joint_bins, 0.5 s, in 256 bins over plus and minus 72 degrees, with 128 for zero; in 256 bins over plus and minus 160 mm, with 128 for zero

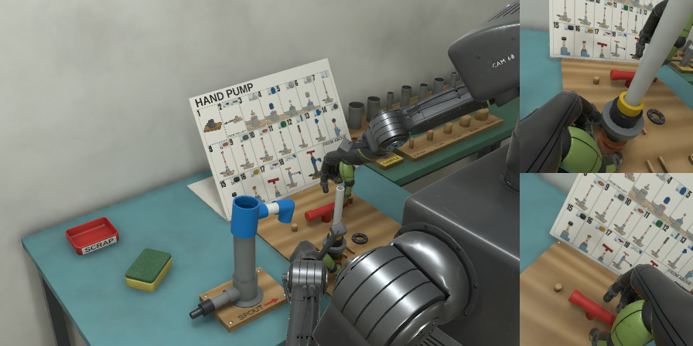R joints 98 48 -124 99 51 -39 81, 556 -227 97, 0 14 -99, 100 -5 0, 24, tips 15 19 124, 15 74 125, 7 43 74, -10 40 66, -22 40 59. L joints 16 8 -45 93 19 -39 59, 450 -121 19, -3 -76 -65, -100 4 -1, 19, tips 16 -23 124, 15 -69 125, 7 -44 65, -10 -42 58, -22 -41 52. Torso joints 451. Base. Camera -280 652 902, 66 -53 -53, -63 -78 0

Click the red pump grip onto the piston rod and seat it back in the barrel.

127 119 126 114 134 124 117 66 128 128 128 128 128 128 128 128 128 128 128 128 128 128 128 128 128 128 128 128 128 128 10 128 128 128 128 128 128 128 128 128 128 128 128 128 128 128 128 128 128 128
